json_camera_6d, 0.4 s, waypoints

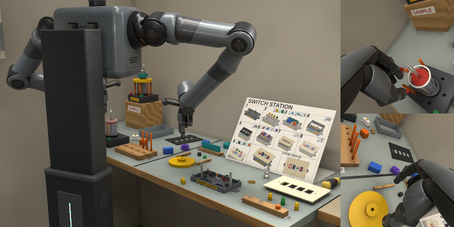R 55 81 1673, 1 98 22, 5 -22 98, 46, tips 16 4 123, 27 88 125, 6 44 75, -13 40 66. L -334 -13 1949, 2 97 25, 24 24 -94, 18, tips 16 -30 123, 25 -64 125, 6 -64 124, -13 -40 67. Base. Camera 581, -1 -98 -21
{"right": {"position": [0.055, 0.081, 1.673], "rotation": [-0.999, -0.002, 0.049, 0.048, -0.216, 0.975], "gripper": 0.046, "thumb": [0.016, 0.004, 0.123], "index": [0.027, 0.088, 0.125], "middle": [0.006, 0.044, 0.075], "ring": [-0.013, 0.040, 0.066]}, "left": {"position": [-0.334, -0.013, 1.949], "rotation": [0.970, -0.084, 0.230, 0.244, 0.237, -0.940], "gripper": 0.018, "thumb": [0.016, -0.030, 0.123], "index": [0.025, -0.064, 0.125], "middle": [0.006, -0.064, 0.124], "ring": [-0.013, -0.040, 0.067]}, "base": [0.000, 0.000, 0.000]}

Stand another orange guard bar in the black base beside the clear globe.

{"right": {"position": [0.055, 0.081, 1.673], "rotation": [-0.999, -0.003, 0.049, 0.048, -0.216, 0.975], "gripper": 0.046, "thumb": [0.016, 0.004, 0.123], "index": [0.027, 0.088, 0.125], "middle": [0.006, 0.044, 0.074], "ring": [-0.013, 0.040, 0.066]}, "left": {"position": [-0.213, 0.021, 1.849], "rotation": [0.994, 0.005, -0.105, -0.104, 0.225, -0.969], "gripper": 0.017, "thumb": [0.017, -0.029, 0.124], "index": [0.025, -0.064, 0.125], "middle": [0.006, -0.064, 0.124], "ring": [-0.013, -0.040, 0.066]}, "base": [0.000, 0.000, 0.000]}
